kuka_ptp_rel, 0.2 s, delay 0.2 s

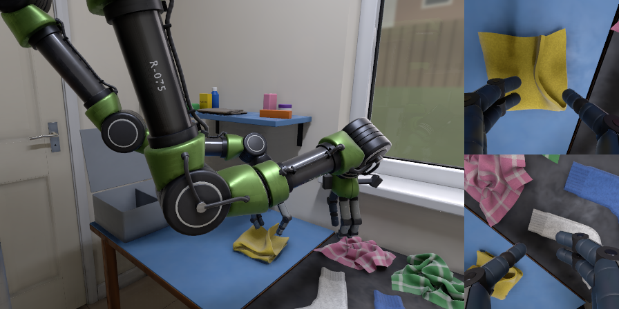R joints 28 7 100 40 -89 111, 526 -371 152, 9 0 -100, -70 -71 -6, 36, tips 0 -27 145, 12 25 147, -12 26 147. L joints -36 28 59 32 -64 118, 537 -165 79, 3 3 -100, 3 -100 -3, 50, tips 0 34 145, 12 -33 147, -12 -33 147. Torso joints 713. Base. Camera -126 -588 467, 74 64 -22, 65 -76 1

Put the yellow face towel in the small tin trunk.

R: GRIP(35.8)
L: PTP_REL {A1 0.51, A2 -0.83, A3 1.31, A4 -0.11, A5 -0.35, A6 0.22}
L: GRIP(50.2)
